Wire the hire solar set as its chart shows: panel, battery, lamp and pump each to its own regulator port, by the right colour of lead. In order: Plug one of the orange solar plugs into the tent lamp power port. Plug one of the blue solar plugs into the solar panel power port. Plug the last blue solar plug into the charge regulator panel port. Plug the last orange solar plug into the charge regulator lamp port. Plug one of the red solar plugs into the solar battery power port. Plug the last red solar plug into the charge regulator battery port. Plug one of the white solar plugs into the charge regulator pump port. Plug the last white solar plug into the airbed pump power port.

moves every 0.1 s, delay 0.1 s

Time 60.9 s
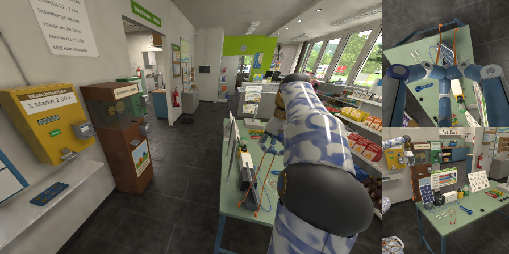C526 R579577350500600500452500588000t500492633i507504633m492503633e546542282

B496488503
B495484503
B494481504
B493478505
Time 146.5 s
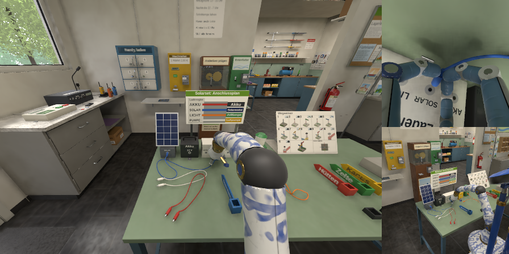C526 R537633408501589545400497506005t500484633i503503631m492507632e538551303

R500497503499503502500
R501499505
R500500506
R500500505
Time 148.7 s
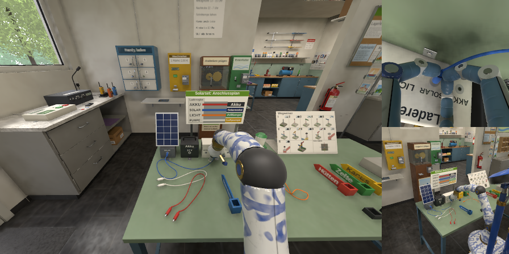C526 R537631411500587549401494511003t500484634i504502631m494507632e537551303

R500497505504500500500m511490489
R500497507
R500498507503500500500t500514491
R500498508
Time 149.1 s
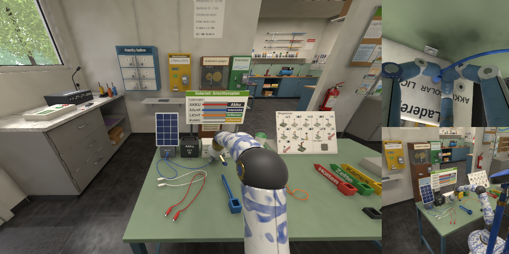C526 R537630412500585552401494511004t500484634i504502632m494506632e537551302

R500498509503500500500
R500499507
R500498507
R500498507502499500500
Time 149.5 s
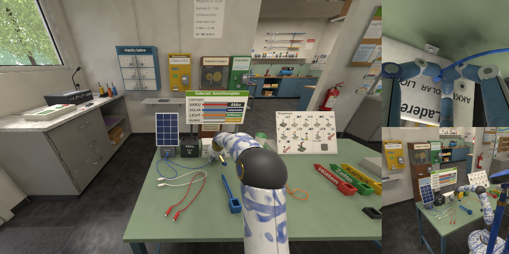C526 R537630413501584554401494511004t500484634i505502632m495507632e537551303

hold
hold
R500498504
R500498501
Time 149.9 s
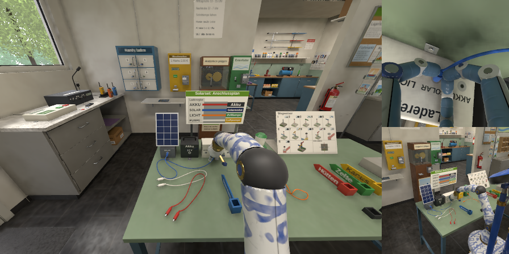C526 R537630413500584555401493510004t500484634i505502632m495507632e537551302

R501498498
R501498496
Ri486492488m511490489
R500499497i486492488
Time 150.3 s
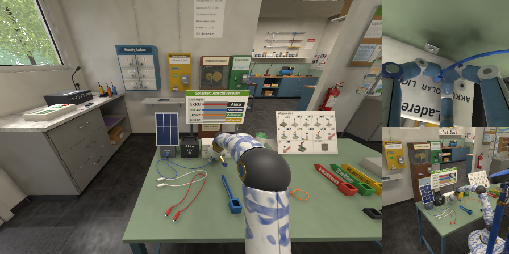C526 R537630412500583556401493510003t500484634i503502632m494507632e537550301

Rt500509493i493496493m506493493
Rt500500496i506503498m495500498
Rt500493499i515509500m488504500
Rt500492500i518509501m487504501
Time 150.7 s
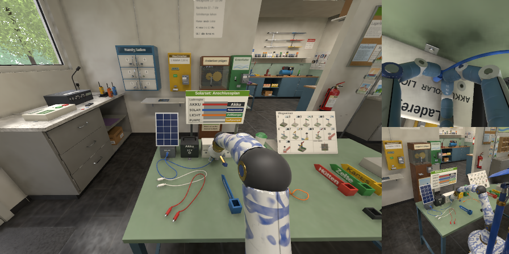C526 R537630412500583556401493510006t500484633i504503630m492508631e538550301

Rt500493500i517509502
Rt500498500i513506502
Rt500500499
hold
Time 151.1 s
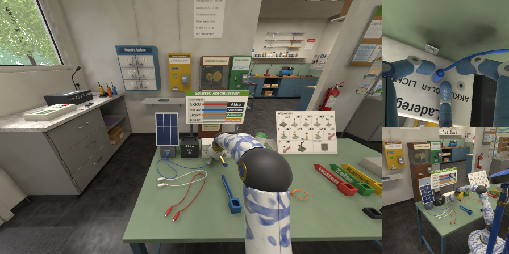C526 R537630411500583556401493510031t500477633i523513632m482511632e538550300

R500500498m497501501
R501499496i500500501
R501499493i498499500
R500500491i497498500m500500499
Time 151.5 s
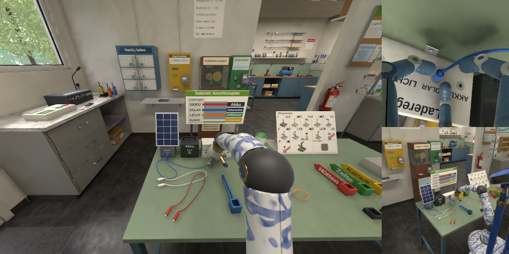C526 R537630410500583556401493510034t500477632i525514633m480512633e538549299

Ri497498500m501500500
R500500498i496498500
hold
hold
Ri498499499
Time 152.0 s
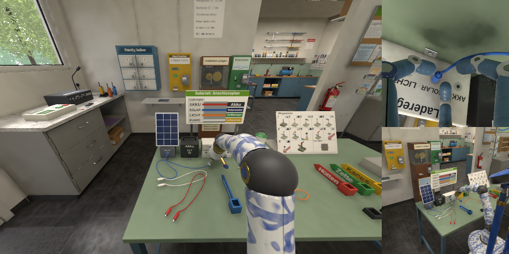C526 R537630408500583556401493510031t500477632i521512633m480512633e538548297

R500500500
R500499499
R500493495
R501486490499500500500
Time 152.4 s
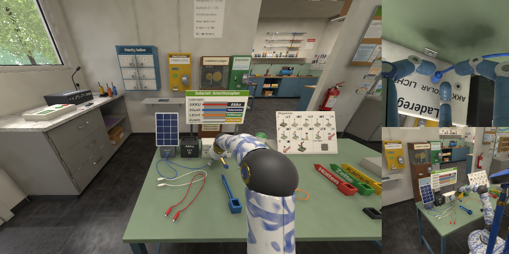C526 R537630407500583556401493510029t500477632i520511632m480512633e538548297

R505479484497497499500
R513476480494492499500
R532483479490488499500
R548494483488484500500
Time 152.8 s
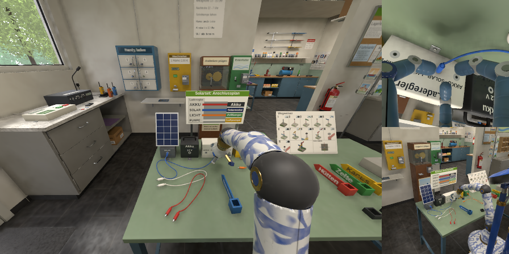C526 R541621400497586550400495503029t500477632i519511632m480512633e539545291

R556501489487482501500
R559504493487481502500
R558510495487481502500
R554517496488481503500
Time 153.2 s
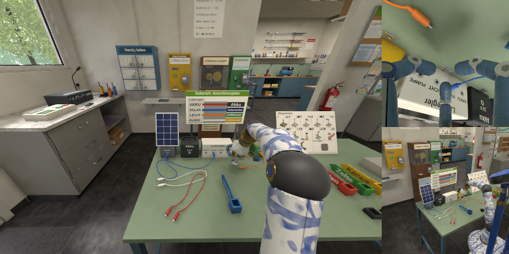C526 R565622394485594531403492477029t500477632i519511632m480512633e551549296

R541523497491485503500
R528526497494489502500
R516522498
R509516499
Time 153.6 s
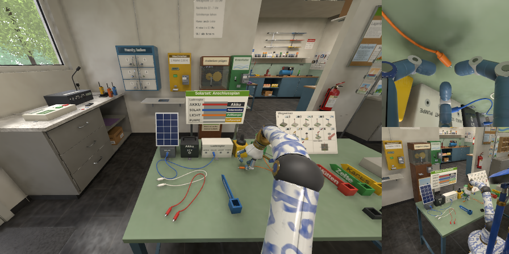C526 R581631392477596515410485459029t500477632i519511632m480512633e564560308

R503508499
hold
hold
hold
R497502503500499500500
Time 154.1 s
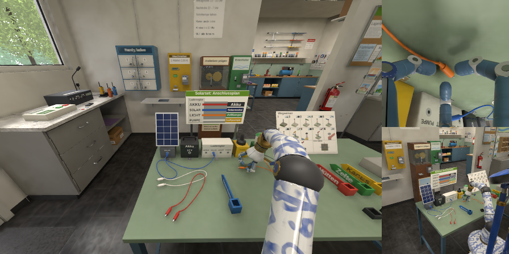C526 R582635392477596515410485459029t500477632i519511632m480512633e566562309

R494504506
R493507507500499500500
R494508505500499500500
R496508503
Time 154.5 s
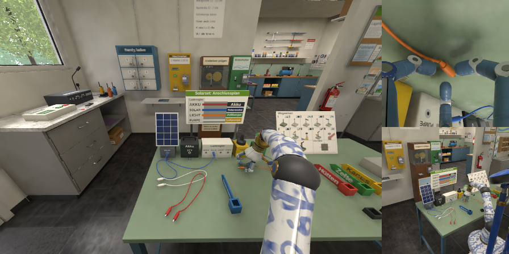C526 R580636394477596515410485458029t500477632i519511632m480512633e565563310

R498507501t500502500i498499500m503498499
R500505500t500504500i496498500m505497499
Rt500504500i496498500m504497500
R500501500t500504500i496498500m504497500
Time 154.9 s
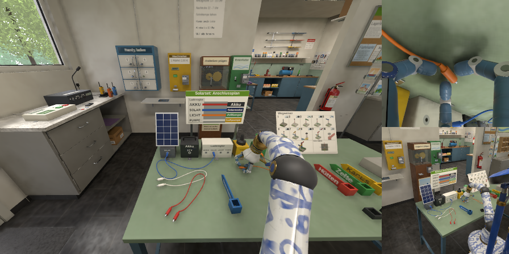C526 R579639395477596515411485458026t500479632i518511632m482510632e565564311

R500501500t500503500i496497500m504498500
R500502500t500503500i496497500m504498500
Rt500503500i496497500m504498500
R500502500t500504501i501500500m500501500
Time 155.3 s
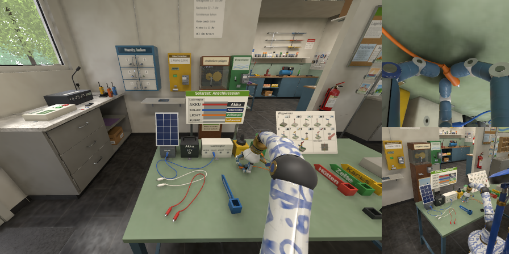C526 R579640395477596515411485458017t500483632i514508633m486508633e565564311

R499503500t500499500i499499499m502500499
R499503500t500502499i495497497m505498497
Rt500502498i493496497m506497497
Rt500503499i494496497m506497497
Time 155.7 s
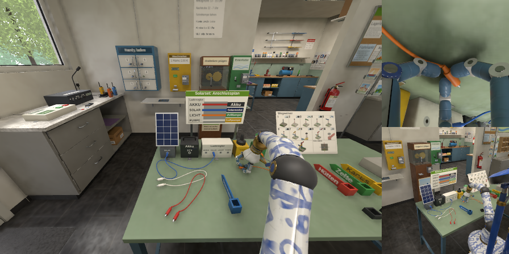C526 R579640395477596515411485458016t500484632i514509633m487507633e565564311

Rt500503499i494496497m506498497
Rt500504498i493495496m507498496
hold
Rt500504498i492495495m508499495
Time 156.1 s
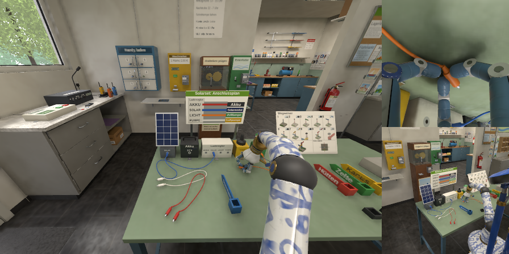C526 R579640395477596515411485458013t500485631i513508632m488504632e565564311

Rt500504498i491495495m509499495
Ri490494494m510498494
R500498500t500504498
R500494500
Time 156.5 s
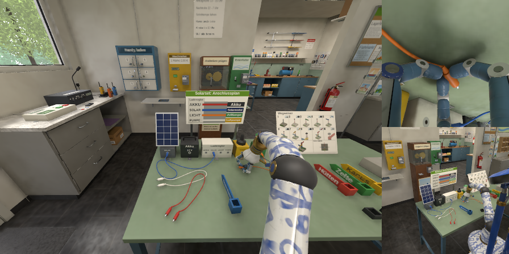C526 R579640395477596515411485458010t500487630i512508632m488502632e565564311

R500487500500504501500t500504498
R500482500500510502500t500503499i491495496m508501496
R497478500500517503500t500502499i492495496m507501497
R491474500501525504500
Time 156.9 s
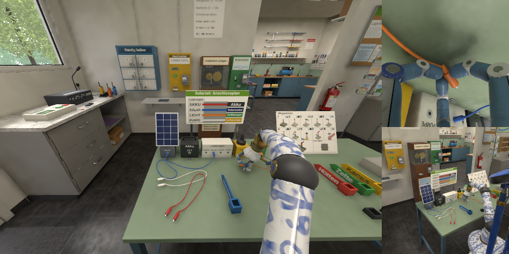C526 R579635395477596517408484464009t500487631i513507632m489501631e565562310

R482475501501530506500t500503498i491495495m508501496
R473481502501531507500i490494495m509500495
R466490503501531508500t500504498i489494494m510500495e475482484
R463497503502530509500t500505497m510499494e475484485
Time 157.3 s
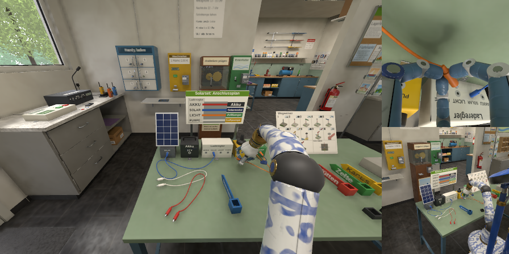C526 R572626396478594528403476504009t500488631i512507632m489501632e558555303

R464504506502530510500i489493493
R467510510502530511500m511500494
R473515514502529512500i489493493
R482518517502529513500
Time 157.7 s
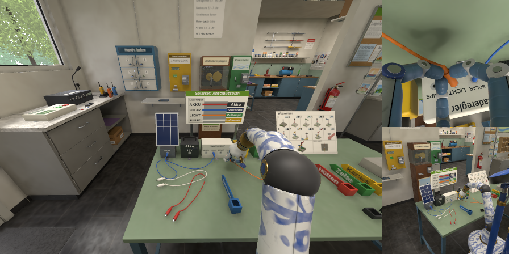C526 R556627399480589540419462545008t500488631i512508633m490500632e549550299

R491518517502526512500t500505497
R496516515502520510500
R499513511501512506500
R500509508
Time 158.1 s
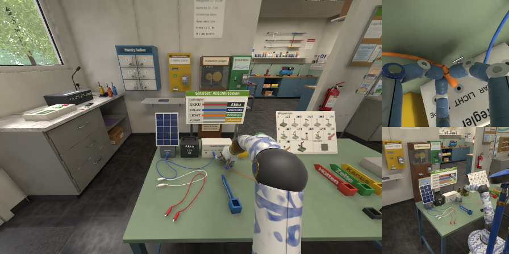C526 R551634407482585550449448569008t500489631i512508633m490500632e546551302

R500505505501501501500t500503498i491494495m508502496
hold
hold
hold
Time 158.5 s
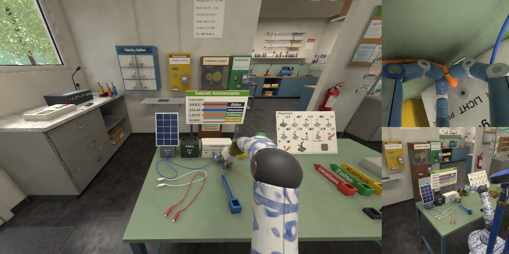C526 R551637409482584551454447571008t500489631i512508633m490500632e546553304

R500495505504496497500
R500492509507493495500
R500494510506495496500
R500498508
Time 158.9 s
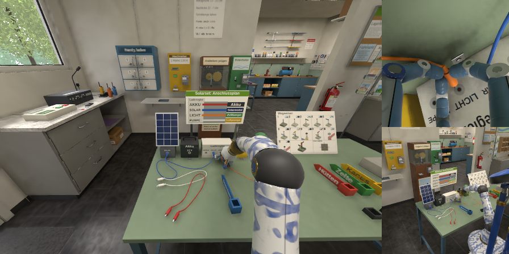C526 R551635411482582555448445565008t500489631i512508633m490500632e547553304

R500499505
hold
Rt500504497i489494494m509501495
R500500502499499500500t500505497i488493493m510501494
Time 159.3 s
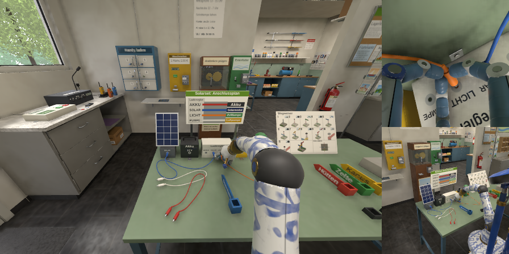C526 R551634413483581557446444563008t500488632i513507633m490499632e547553304

Ri487493493
Rm510501494
Rt500507496i486492491m511500493
R500498501500500500500t500509494i483491488m515499490
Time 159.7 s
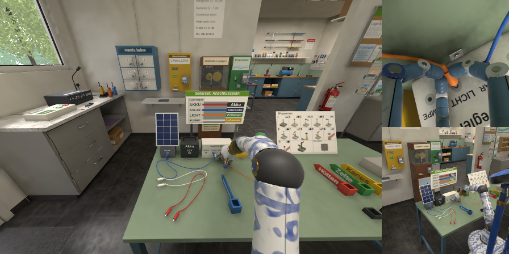C526 R551634413483581557446444563007t500488632i513507633m491498632e547553304

R500496500t500510493i482490487m515498489
R500494500501499500500
R500493500
R501492500502500501500i482490487m515499489
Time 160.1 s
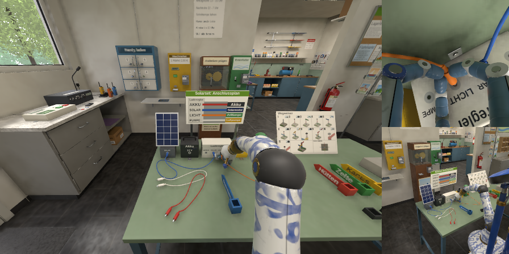C526 R551633413482580557445444562007t500489632i512507633m491497632e547552303

R500491500503501501500
R500491501503500500500
R500491502503500500500
R501493504
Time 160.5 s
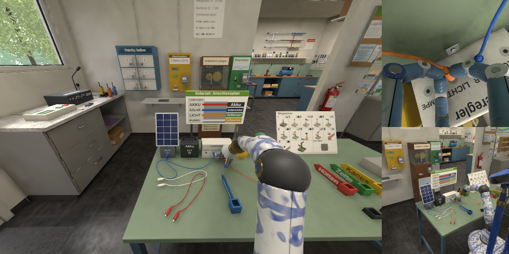C526 R551631412482578560446442560007t500489632i512508634m491497631e548551301

R500496506502500500500
R500499507503500500500
R499498508
R499498509503500500500
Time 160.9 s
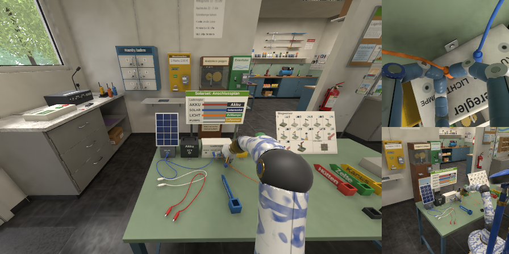C526 R551630413482577562446440559007t500488632i512507635m492496631e548551301

R499499508503500500500
R500498508503501500500
R500499508
R500499508
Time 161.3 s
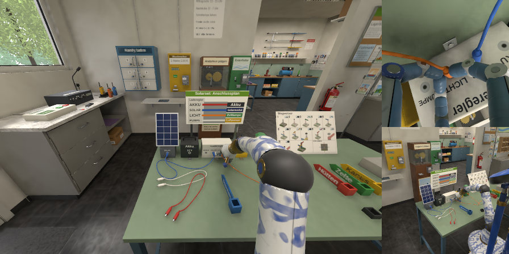C526 R551630414482575564446439557008t500487631i512507635m492496630e549551301

hold
hold
R498499508503500500500
R497498508505500500500
R499497508
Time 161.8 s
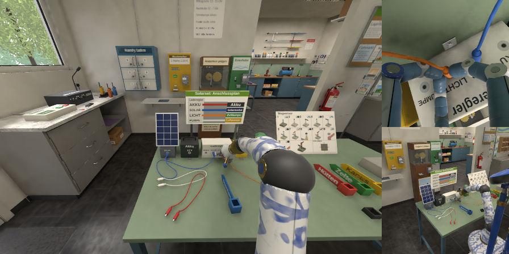C526 R551630415482574565446437556008t500487631i512507635m492495630e549551301

R501495508
R504497508
R504500508
R502502508
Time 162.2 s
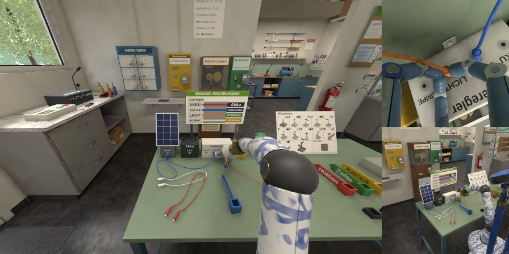C526 R552629415482573566446437555008t500487631i512507635m492495630e550551300

R499503508
R497501508
R496499508
R498498508
